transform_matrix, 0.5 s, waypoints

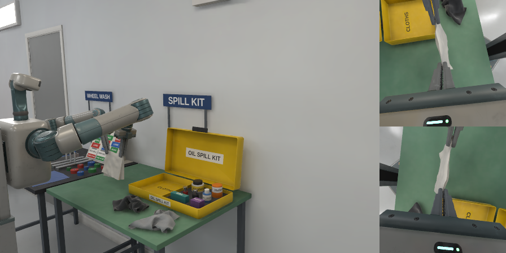R 589 -14 229, -6 25 -97, 100 2 -6, 3. L 590 135 226, -6 -42 -90, -100 3 6, 4. Base. Camera -504 -1559 697, 73 66 -16, 67 -74 -1
right matrix: -0.004 0.998 -0.065 0.589 0.968 0.020 0.252 -0.014 0.253 -0.062 -0.966 0.229; gripper: 0.003
left matrix: 0.000 -0.998 -0.065 0.590 -0.906 0.027 -0.422 0.135 0.423 0.059 -0.904 0.226; gripper: 0.004
base: 0.000 0.000 0.000

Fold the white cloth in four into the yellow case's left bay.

right matrix: -0.004 0.998 -0.067 0.595 0.966 0.021 0.258 -0.019 0.259 -0.064 -0.964 0.225; gripper: 0.001
left matrix: 0.003 -0.998 -0.070 0.595 -0.910 0.026 -0.414 0.129 0.415 0.065 -0.907 0.223
base: 0.001 -0.001 -0.002
